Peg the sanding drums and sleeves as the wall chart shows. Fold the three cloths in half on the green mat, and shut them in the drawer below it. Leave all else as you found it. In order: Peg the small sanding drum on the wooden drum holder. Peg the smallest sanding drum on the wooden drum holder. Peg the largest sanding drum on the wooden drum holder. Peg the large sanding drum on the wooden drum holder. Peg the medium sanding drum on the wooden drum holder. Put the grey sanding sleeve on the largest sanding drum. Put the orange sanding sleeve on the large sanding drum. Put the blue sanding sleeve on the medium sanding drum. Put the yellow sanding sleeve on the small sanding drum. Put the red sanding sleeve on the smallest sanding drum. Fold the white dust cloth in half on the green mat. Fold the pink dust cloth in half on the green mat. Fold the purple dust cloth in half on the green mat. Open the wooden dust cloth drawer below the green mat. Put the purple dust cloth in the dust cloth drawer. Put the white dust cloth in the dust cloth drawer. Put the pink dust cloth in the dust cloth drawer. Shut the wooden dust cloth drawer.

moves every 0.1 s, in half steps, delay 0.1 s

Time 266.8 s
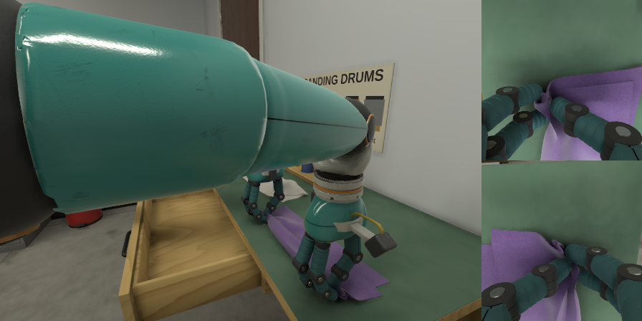C516 R536570316504600501406504466000t500499644i512511648m488521645e478502267 L516572370502600503594497534001t500498643i512475646m488485648e440509370

R500498500 L500498500m500520492
R500498500t500514493m500496499 L500496500
R500494500 L500494500
R498492501i500482492 L500492500
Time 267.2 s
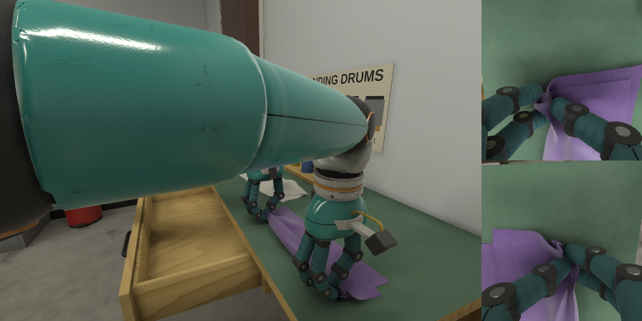C516 R536569316504600501406504466000t500499644i512511648m488521645e478501267 L516571370502600503594497534001t500498643i512476645m488485648e440508370

R498488501i500481492m500495499 L500490500
R500484500t500514492 L500484500
R501482502 L499480498
R500478500 L499476498
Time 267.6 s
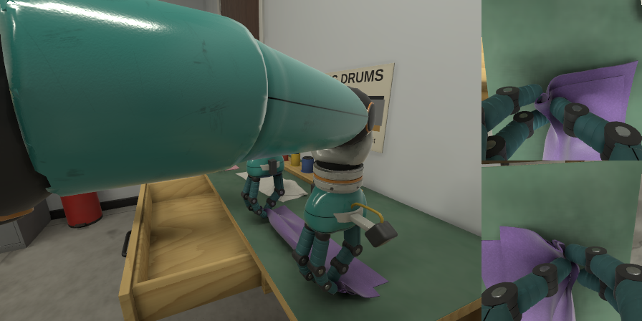C516 R536566317504600501406504466000t500500644i512511648m488521645e478500266 L516568370503600503594497534001t500498643i512476645m488485648e440507370

R500476500 L499476498
R500480500 L499480498
hold
R500500500
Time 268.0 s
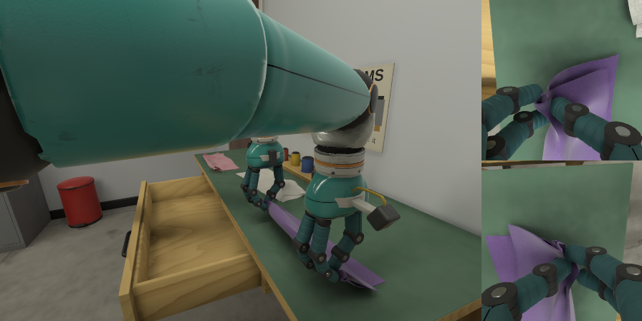C516 R536561317504600501406504466000t500500644i512511648m488520645e478497266 L516563370503600503594497534001t500498643i512476645m488485648e440504371

hold
R500500500
R500498500 L500498500
R500494500 L501492502
R501488502 L499486502
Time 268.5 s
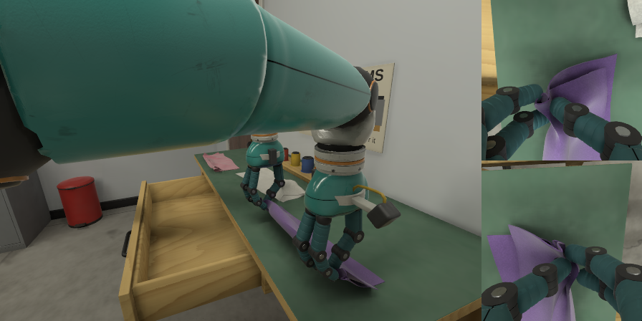C516 R536561317504600501406504466000t500500644i512511648m488520645e478497266 L516563370502600503594497534001t500498643i512476645m488485648e440504371

R501480502499500502500 L499482502498500501500
R499474504 L499476504
R499468504499500502500 L499468504499500502500
R497462505 L497462505497500503500
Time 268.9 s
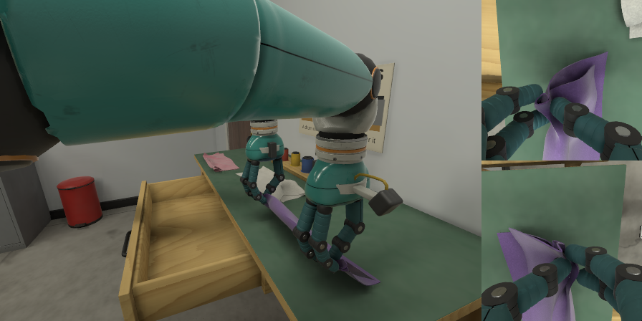C516 R536557317503600501406503466000t500500644i512511648m488520645e477495268 L516559371502600502594497534001t500498643i512476645m488485648e440502371

R497458505499500502500 L497456503
R493454506499500502500 L491456506499500502500
R488456507499500502500 L488456507
R483460505 L481460507
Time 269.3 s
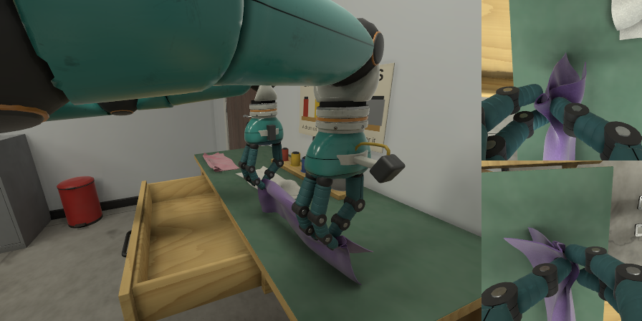C516 R535548319501600500406501466000t500500644i512511648m488520645e476491272 L515550372501600501594499534001t500498643i512476645m488485648e440496370

R478466504501500502500 L478466504498500501500
R480472503 L478472504
R482478503 L480478503
R486484502 L485482504
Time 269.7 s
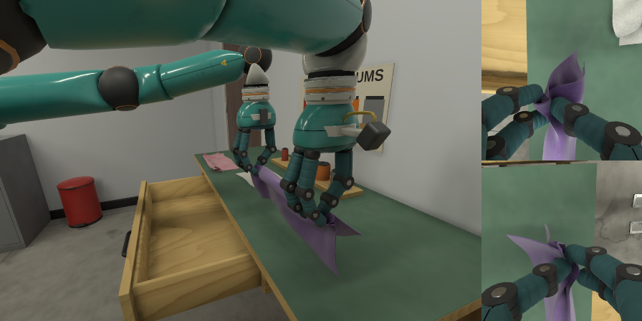C516 R531540320500600500406500466000t500500644i512511648m488520645e476486269 L511542373500600500594500534001t500498643i512476645m488485648e437495380

R490488501 L490488503
R494492502 L494494500
hold
hold
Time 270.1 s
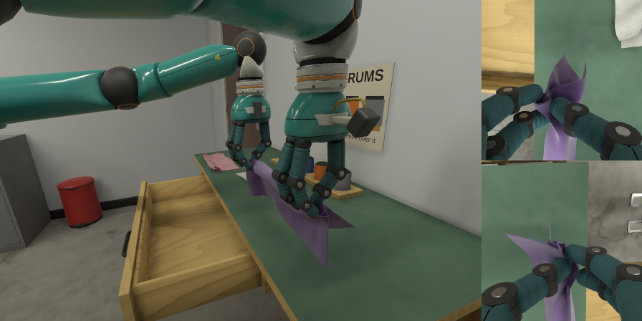C516 R528537320500600500406500466000t500500644i512511648m488520645e477484266 L509539373500600500594500534001t500498643i512476645m488485648e436495384

L501500502
hold
hold
hold
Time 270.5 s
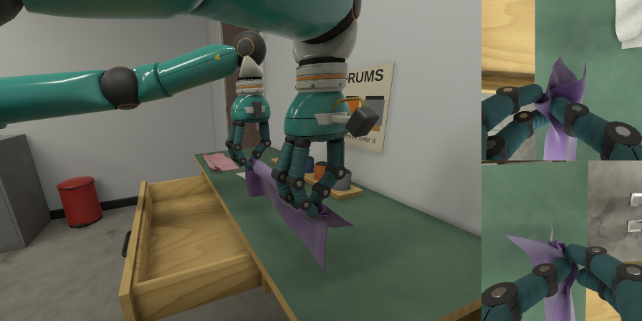C516 R528537320500600500406500466000t500500644i512511648m488520645e477484267 L508539374500600500594500534001t500498643i512476645m488485648e436495384

hold
hold
hold
hold
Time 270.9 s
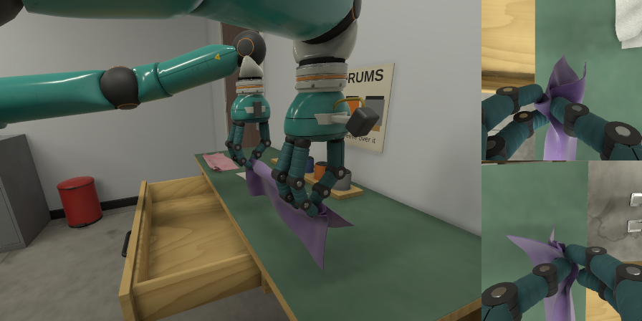C516 R528537320500600500406500466000t500500644i512511648m488520645e477484267 L508539373500600500594500534001t500498643i512476645m488485648e436495384

hold
hold
hold
hold
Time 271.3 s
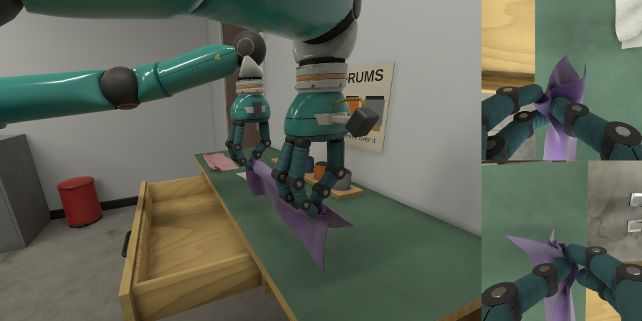C516 R528537320500600500406500466000t500500644i512511648m488520645e477484267 L508539373500600500594500534001t500498643i512476645m488485648e436495384

hold
hold
hold
B500501500
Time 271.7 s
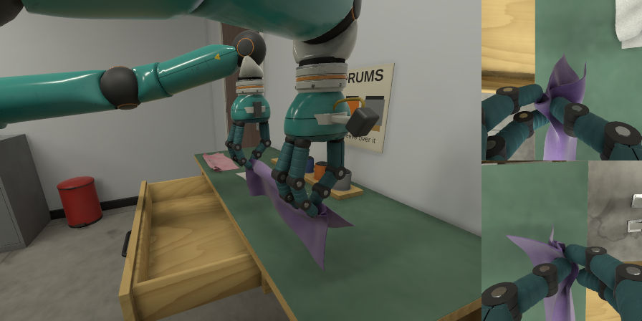C516 R528537320500600500406500466000t500500644i512511648m488520645e477484267 L508539373500600500594500534001t500498643i512476645m488485648e436495384

B500503500
B500507500
B499512500
B499516500
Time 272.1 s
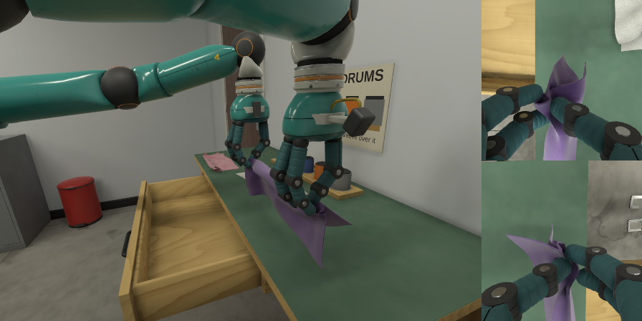C516 R528537322500600500406500466000t500500644i512511648m488520645e476484268 L508539375500600500594500534001t500498643i512476645m488485648e435495386

B499519500
B499522500
B499526500
B498529500
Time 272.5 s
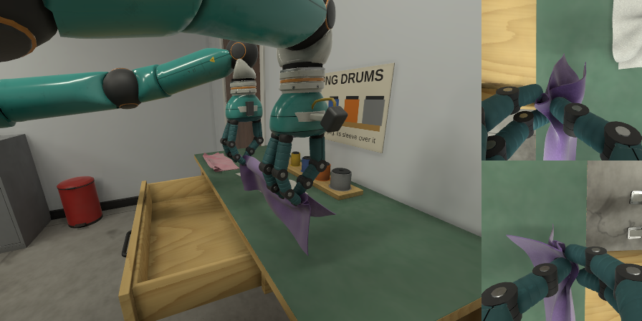C516 R524537330500600500406500466000t500500644i512511648m488520645e473484275 L504539383500600500594500534001t500498643i512476645m488485648e432495393

L499500502 B498531500
B498533500
B498535500
B498537500
